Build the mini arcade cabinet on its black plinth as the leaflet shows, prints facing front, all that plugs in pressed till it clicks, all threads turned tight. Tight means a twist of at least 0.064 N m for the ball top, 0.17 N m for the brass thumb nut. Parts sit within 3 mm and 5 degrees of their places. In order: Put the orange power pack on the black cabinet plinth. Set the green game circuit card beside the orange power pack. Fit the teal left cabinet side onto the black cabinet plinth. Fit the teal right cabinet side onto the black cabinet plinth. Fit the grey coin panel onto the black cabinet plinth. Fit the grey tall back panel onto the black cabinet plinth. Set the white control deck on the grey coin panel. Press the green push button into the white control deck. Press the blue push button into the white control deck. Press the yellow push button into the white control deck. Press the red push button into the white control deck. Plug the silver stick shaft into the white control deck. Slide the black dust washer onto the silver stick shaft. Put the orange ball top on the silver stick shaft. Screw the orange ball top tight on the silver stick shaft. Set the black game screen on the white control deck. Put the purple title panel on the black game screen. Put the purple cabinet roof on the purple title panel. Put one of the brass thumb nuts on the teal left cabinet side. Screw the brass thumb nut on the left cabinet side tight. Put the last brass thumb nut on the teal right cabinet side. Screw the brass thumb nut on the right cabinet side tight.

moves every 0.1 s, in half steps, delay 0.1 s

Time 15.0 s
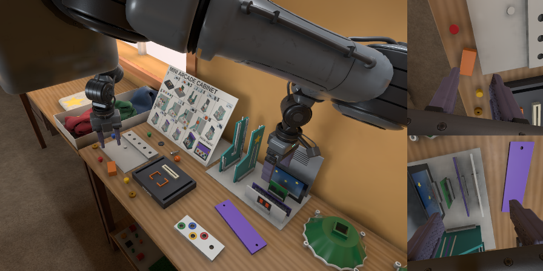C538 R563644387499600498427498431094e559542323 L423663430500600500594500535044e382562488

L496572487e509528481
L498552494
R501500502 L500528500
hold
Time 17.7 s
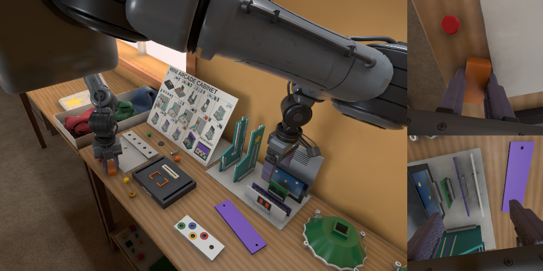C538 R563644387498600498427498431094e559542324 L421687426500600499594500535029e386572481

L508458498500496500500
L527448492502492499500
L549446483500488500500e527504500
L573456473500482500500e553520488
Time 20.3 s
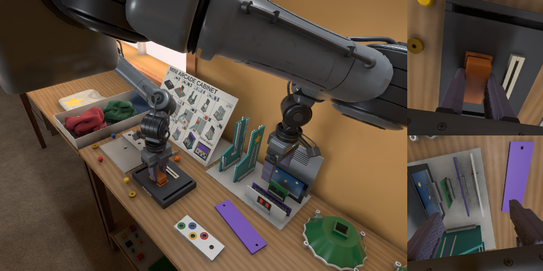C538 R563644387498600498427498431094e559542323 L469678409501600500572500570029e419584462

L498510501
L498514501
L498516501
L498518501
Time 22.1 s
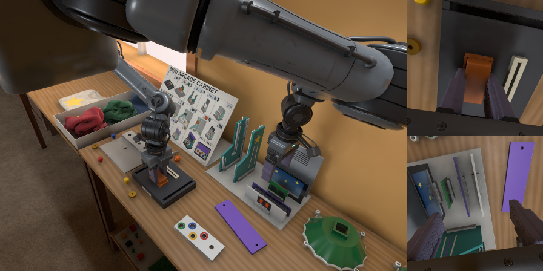C538 R563644387499600498427498431094e559542323 L469680409501600500572500570029e419584461

hold
hold
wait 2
R519502519500500500460 L499472504
R539510538500500500460 L497444511
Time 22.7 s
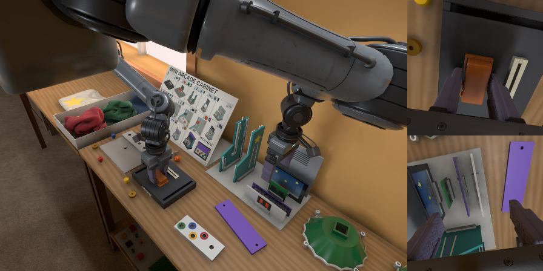C538 R563645387498600498427498431094e559542323 L468679409501600500572500570038e419584461

R551536549502500499460 L490444547
R550568547 L474456579
R532588536501498497500 L466468599
R519590521501498497460 L467476602e444456563
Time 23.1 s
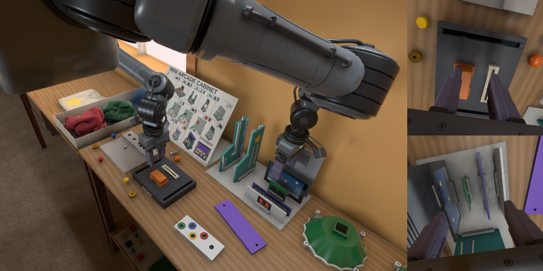C538 R574655398498600499427498431073e557546336 L465667422501600500572500570038e413580469

R510576505501500497460 L469480602
R505554503501500497471 L468480604
R502530499 L468480604
R500510500 L468480604
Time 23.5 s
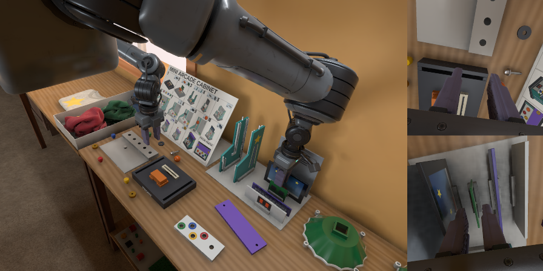C538 R576670400499600499428499431022e552555346 L458663445501600499572500570038e400570482

L469480604
L469482602
L467482602
L468482604
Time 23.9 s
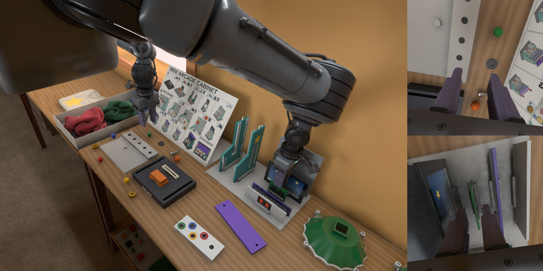C538 R576670400500600500428499431022e551556346 L450658468501600499572500570038e387560489

L469486602
L472490592e476466512
L476500572
L484510551
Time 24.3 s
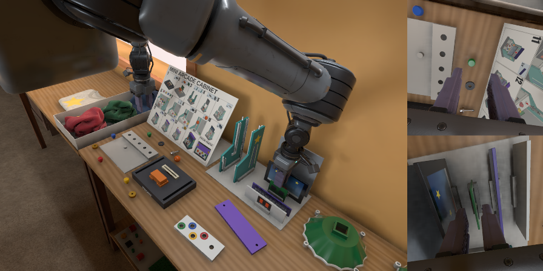C538 R576670400500600500428499431022e551556346 L444655490501600499572500570038e379552492

L491510524
L498504507
hold
L500500500
R500504500
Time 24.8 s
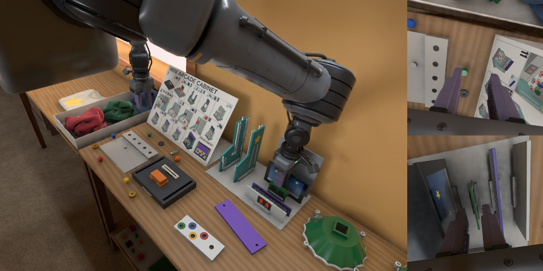C538 R576670400500600500428499431022e551556347 L442657495501600499572500570038e378551493

R500520500
R500536500
R498540501
R500532500
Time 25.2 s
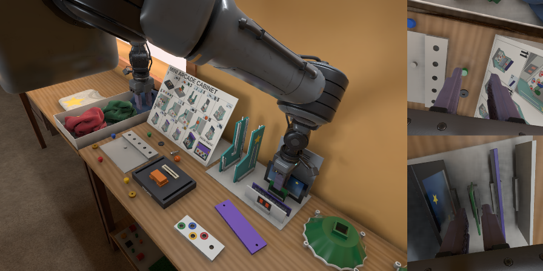C538 R576674399499600499428499431022e549558349 L442657495501600500572500570038e378551493

R500518500
hold
hold
hold
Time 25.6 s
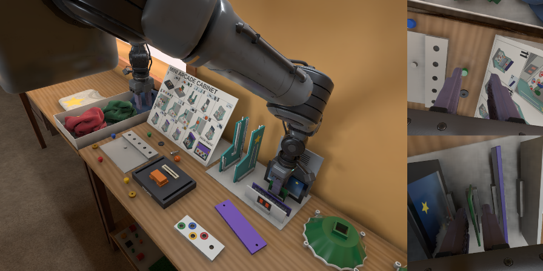C538 R576679399500600499428499431022e546561352 L442657495501600500572500570038e378551493

R500500500500500500478
hold
R500500500
hold
hold
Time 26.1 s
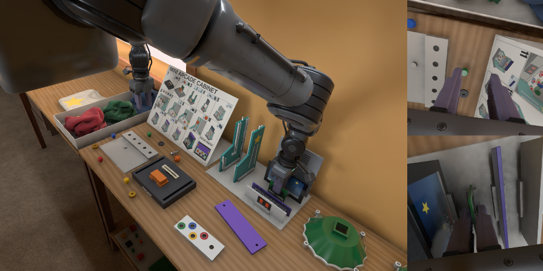C538 R576679399500600500428499431006e546561352 L442657495501600500572500570038e378551493

hold
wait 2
R500474500
R500446500
R498420501
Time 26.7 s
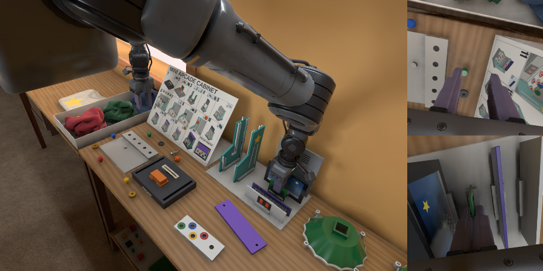C538 R575678399500600499428499431005e548560350 L442657495501600500572500570038e378551493

R487406504e538442455
R463404507
R435418512
R409450518
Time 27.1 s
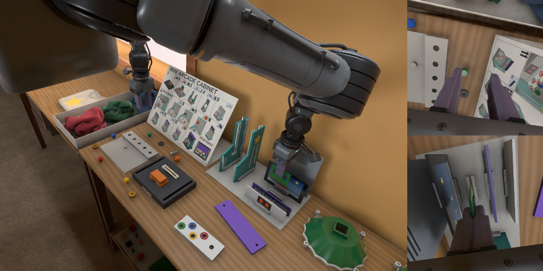C538 R572657400500600500428500431005e556549340 L442657495501600499572500570038e378551493

R391482521
R384504524
R384516524
R386518523
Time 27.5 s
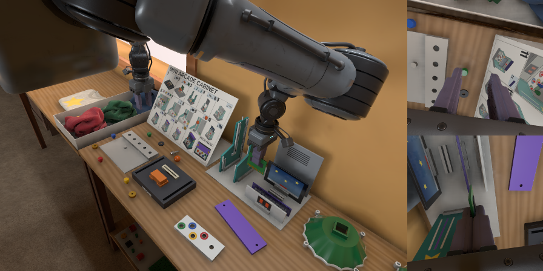C538 R549651405500600499428500431005e556549340 L442657495501600500572500570038e378551493

R385518521e478528538
R386518523e474528546
R386518523e469534547
R385518521e461536550
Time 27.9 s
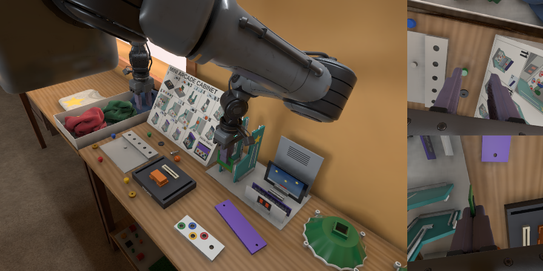C538 R527654409500600499428499431005e550556348 L442657495501600500572500570038e378551493

R385518521e456536554
R388518524502500499500e450534555
R390520522
R397526519
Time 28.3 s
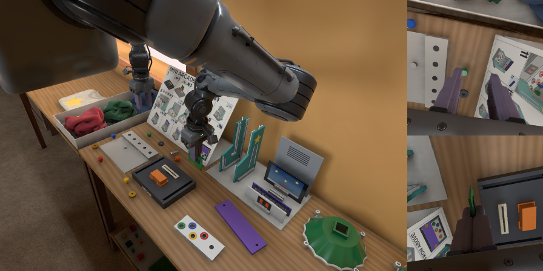C538 R498659415500600500428500431005e540564360 L442657495501600500572500570038e378551493

R413532517
R447534510
R476534503
R494522502
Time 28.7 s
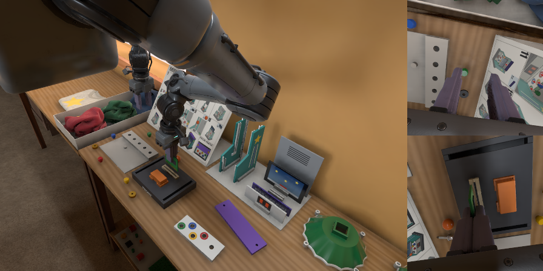C538 R479666418500600500428500431005e528571369 L442657495501600500572500570038e378551493

hold
hold
hold
hold
hold
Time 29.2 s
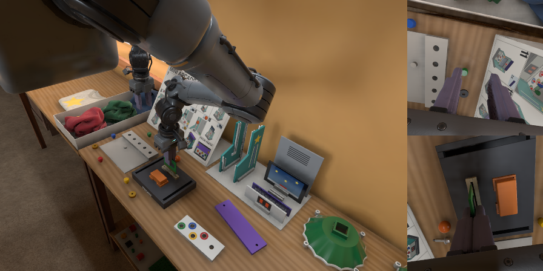C538 R479669419500600500428500431005e527572369 L442657495501600500572500570038e378551493

R502502499500498500500
R501504497
R501506497
R499510498498500501500
R500512500
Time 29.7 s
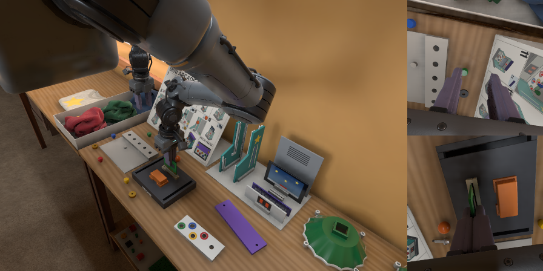C538 R479669418500600500429500430005e527573369 L442657495501600500572500570038e378551493

R500510500
R502510499
R503512501
R503514501
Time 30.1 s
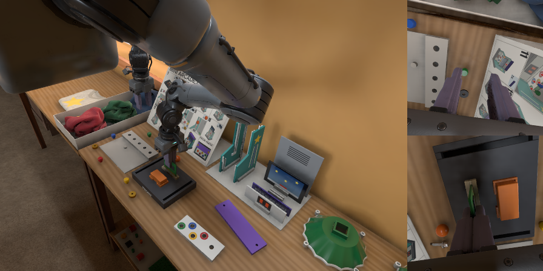C538 R479671418499600499429499430005e526573369 L442657495501600500572500570038e378551493

R502516499
R502518499
R502518499
R502522499
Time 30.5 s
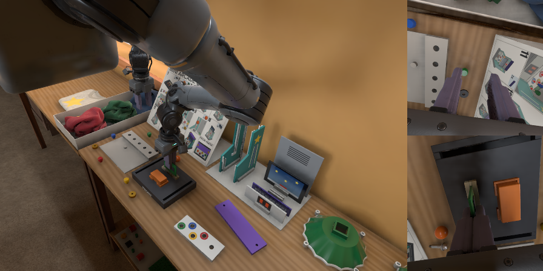C538 R479673418499600499429499430005e526574369 L442657495501600500572500570038e378551493

R502526499
hold
R500500500
hold
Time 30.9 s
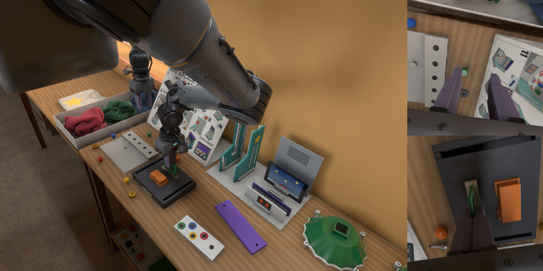C538 R479673418499600499429498430005e525574369 L442657495501600500572500570038e378551493

hold
hold
hold
hold
R500500500500500500510
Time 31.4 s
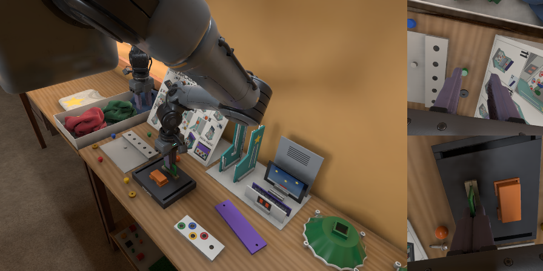C538 R479673418499600499429499430005e526574369 L442657495501600500572500570038e378551493

R500500500502500499509
hold
R500500500500500500500
hold
hold
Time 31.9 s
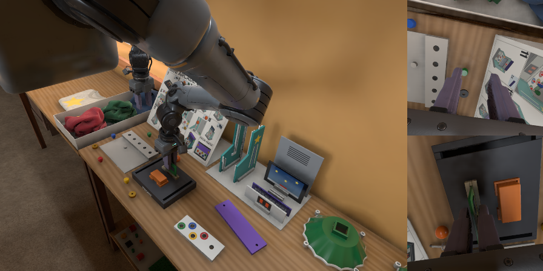C538 R479673418500600500429500430014e526574369 L442657495501600500572500570038e378551493

hold
hold
R500470500500500500518
R507438502500496500500
R533426513500482500500
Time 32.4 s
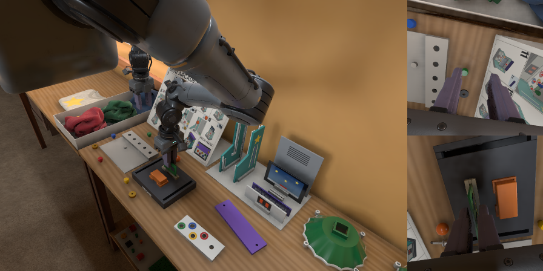C538 R478670418500600500429499430014e527573369 L442657495501600500572500570038e378551493

R559426521500464500500e549434516
R580430528500446500500e557414520
R589438531500434500500e552418511
R589444531500430500500e542430501
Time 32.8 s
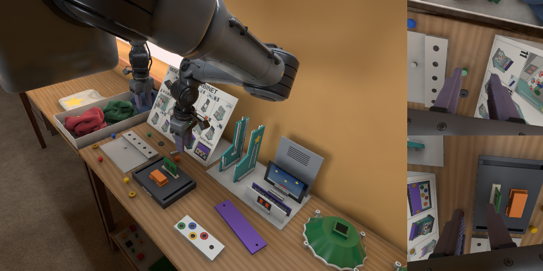C538 R493652423500600500455500410032e537560371 L442657495501600500572500570038e378551493

R587448531502426499500e535434499
R587448531502424499500
R587448531500424500500
R589448531500426500500
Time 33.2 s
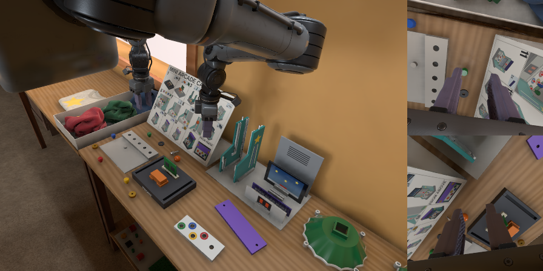C538 R513640430500600501511501401032e545544371 L442657495501600500572500570038e378551493

R592448532502428499500
R589452531502436499500
R582462529500448500500
R562484525500464500500
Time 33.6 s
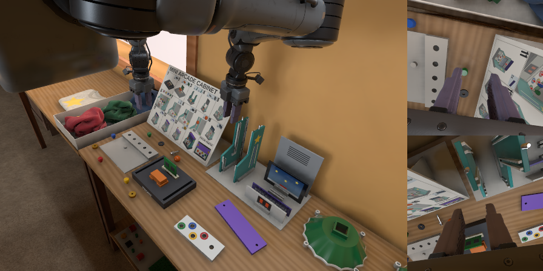C538 R533629437499600501558501419032e549532371 L442657495501600500572500570038e378551493

R541502517500480500500
R521508506500490500500
hold
hold
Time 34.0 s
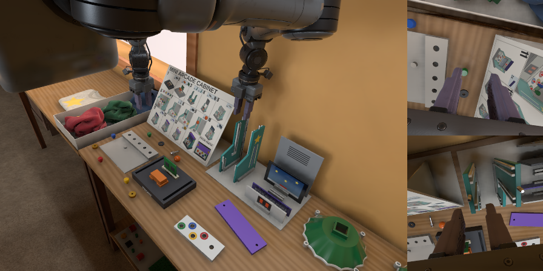C538 R541629440498600501569502428032e549529373 L442657495501600500572500570038e378551493

hold
hold
R499528503499500498500
R497554503497500497500
R494560502
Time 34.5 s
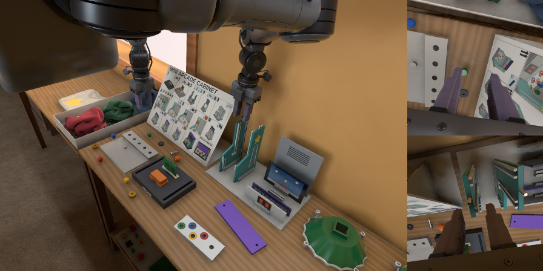C538 R541633440499600500570501428032e548531374 L442657495501600500572500570038e378551493

R498550501
R502528499
hold
hold
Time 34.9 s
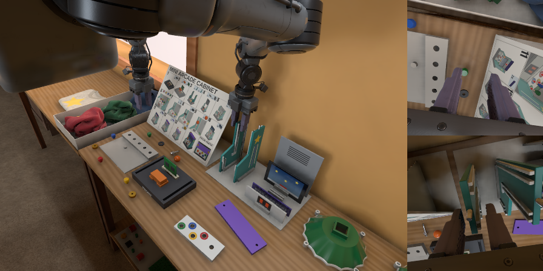C538 R540642440500600499569500428032e544537377 L442657495501600500572500570038e378551493

hold
R500500500500500500468
hold
hold
hold
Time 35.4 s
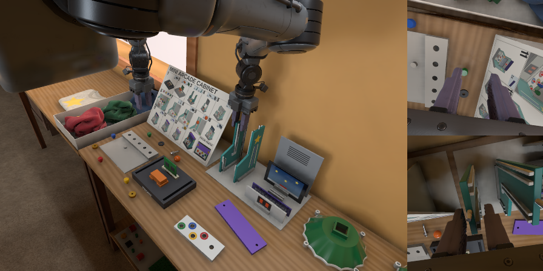C538 R540642440500600500569500428021e544537377 L442657495501600500572500570038e378551493

hold
hold
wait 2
R500478500
R497454499
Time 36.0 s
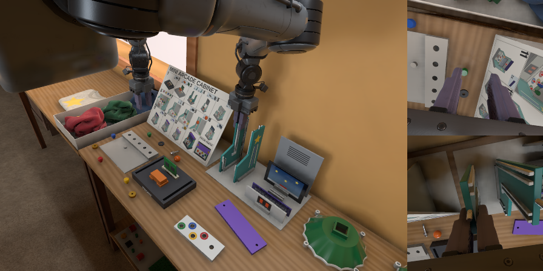C538 R540641440500600499569500428012e544537377 L442657495501600500572500570038e378551493

R489430493
R476418482e527450473
R457420469e527452471
R439432460500500500500e521454474
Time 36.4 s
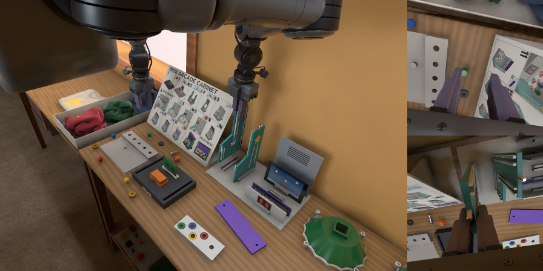C538 R537628438500600500569500428012e549529373 L442657495501600500572500570038e378551493

R422454451e515460481
R412472448e505462496
R405486450e497468505
R403492457e491490518
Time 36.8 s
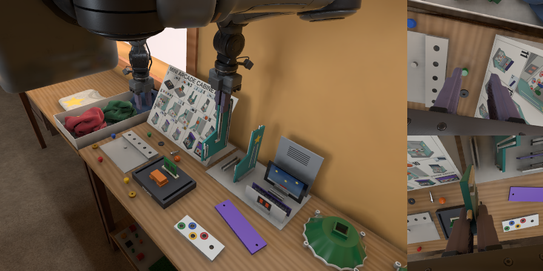C538 R521617428501600500569500428012e552519369 L442657495501600499572500570038e378551493

R397496465e481502533
R394494483e467482554
R393494498e456484568
R394496508e444502570
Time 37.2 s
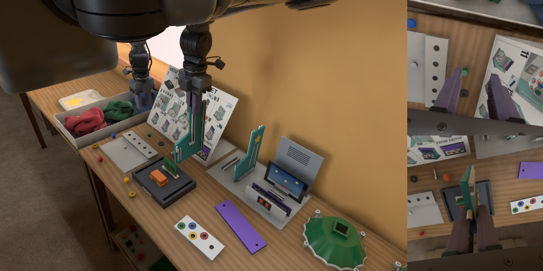C538 R495615421501600500569499428012e548516376 L442657495501600500572500570038e378551493

R393498521e435496575
R398504528501500502500e422488572
R407524531e422508564
R416544526
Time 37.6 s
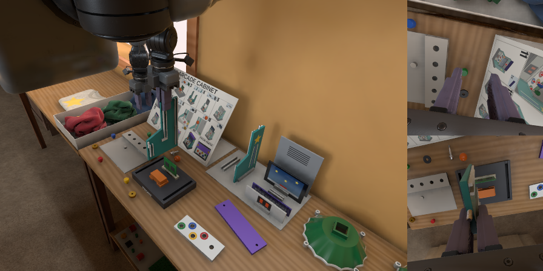C538 R472616426500600500569500428012e533515393 L442657495501600500572500570038e378551493

R439560519
R466570511e469564514
R487560504
R498544501
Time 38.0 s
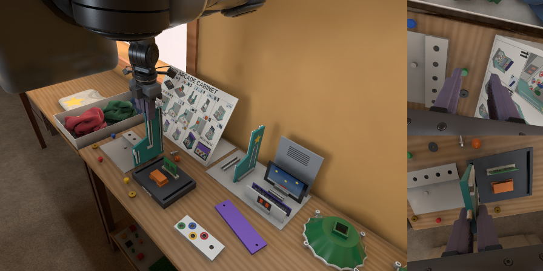C538 R461628429500600500569500428012e520526401 L442657495501600500572500570038e378551493

R503522501
hold
hold
hold
R500500500498498501500
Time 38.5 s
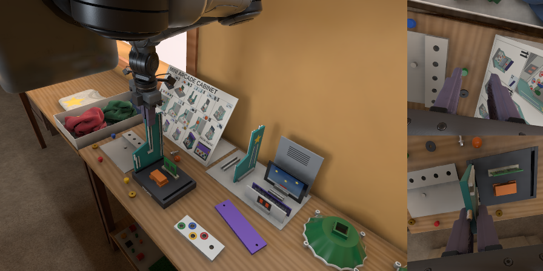C538 R461634429500600500569500428012e519530401 L442657495501600500572500570038e378551493

R502500499497498499500
R502504499497498499500
R502508499
R499510498
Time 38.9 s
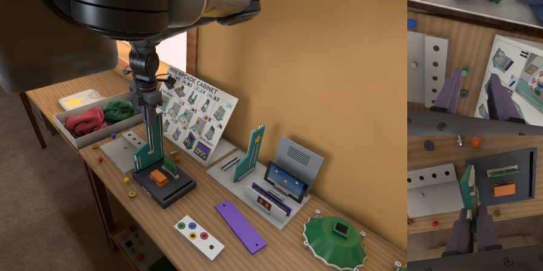C538 R461635429500600499570499429012e518530401 L442657495501600500572500570038e378551493

R500508500
R500508500
R500510500
R500510500
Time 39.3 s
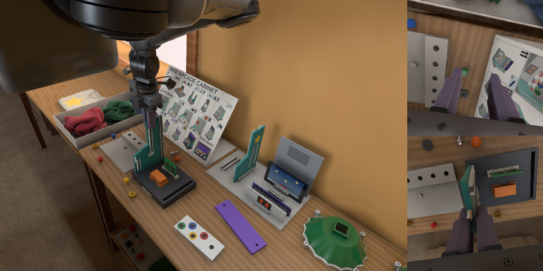C538 R461637429500600499570499429012e518532401 L442657495501600500572500570038e378551493

R500510500
R500510500
R500510500e501516496
R500512500e502522493
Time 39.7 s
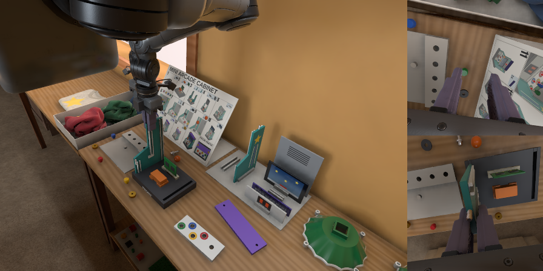C538 R461639429500600499570499429012e517533401 L442657495501600500572500570038e378551493

R499516498e502524493
R501520496e502524493
R502524499
R500526500
